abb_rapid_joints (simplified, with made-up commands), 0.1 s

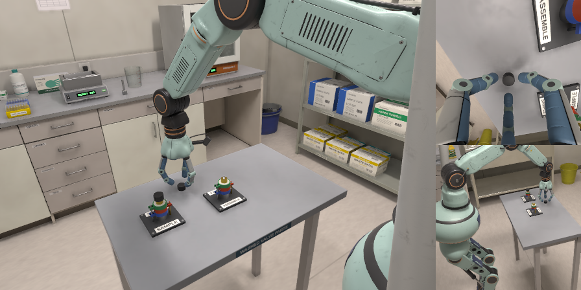R joints -16 57 74 -4 42 -116, 560 168 36, 0 -1 -100, -71 71 0, 41, tips 0 -29 147, 25 14 147, -24 14 146. Torso joints 272. Base. Camera -145 427 524, 78 -43 -45, -50 -86 -3
MoveAbsJ [-15.9,57.4,73.6,-3.8,41.6,-116.4], v10, fine, tool0;
g_MoveTo 41.2;
Set_thumb [0.0,-28.8,146.9];
Set_index [25.1,13.9,146.8];
Set_middle [-24.5,14.2,146.5];
Set_torso [271.8];
Set_base [0.0,0.0,0.0];

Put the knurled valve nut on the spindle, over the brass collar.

MoveAbsJ [-15.9,58.7,72.9,-3.8,40.9,-116.2], v80, fine, tool0;
g_MoveTo 41.9;
Set_thumb [0.0,-29.3,146.4];
Set_index [25.0,13.7,146.9];
Set_middle [-25.3,14.5,146.1];
